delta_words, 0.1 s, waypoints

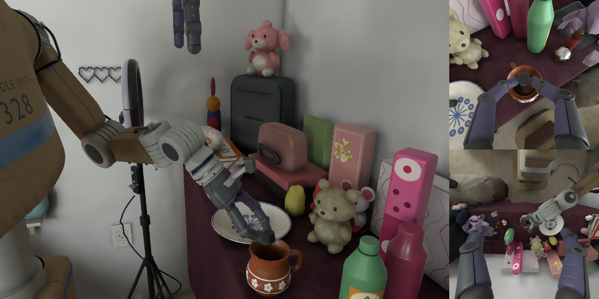R -55 14 493, 0 100 0, -25 0 97, 126, tips 0 -74 146, 0 74 147. L 75 369 549, 66 73 -17, -26 1 -96, 18, tips 0 18 146, 0 -17 147. Camera 496, 0 34 94, 100 0 0

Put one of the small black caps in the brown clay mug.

R away 1 tipaway 0 L right 6 down 22 near 2 close 15t500497499i500506498
